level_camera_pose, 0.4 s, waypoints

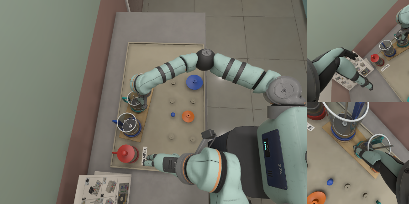R -63 853 278, 60 78 -15, -76 62 20, 42, tips 57 73 73, 29 123 78, 4 132 81. L -3 543 3, 0 100 0, 100 0 -7, 81, tips 13 10 103, 18 -89 104, 3 -90 105. Base. Camera 1854, -6 95 32, 100 7 0
R484713320560578485424562520042t500500500i500500500m500500500 L499636251500600500600500493081t500500500i500500500m500500500 B500500500

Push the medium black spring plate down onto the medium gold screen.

R484709321564575484427566518040m504497505
